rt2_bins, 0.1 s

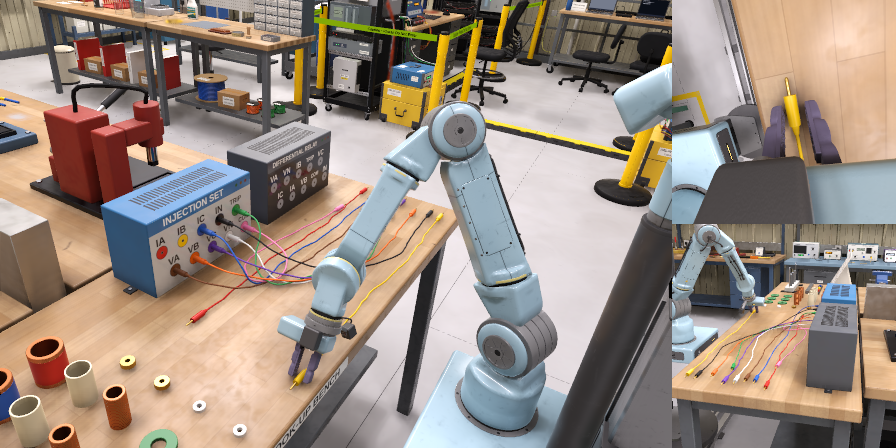R 374 240 895, 1 50 -86, 100 -2 1, 22. Camera 37 811 1596, 40 -77 -50, -87 -49 6

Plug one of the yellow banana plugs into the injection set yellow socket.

0 128 128 128 128 128 128 178
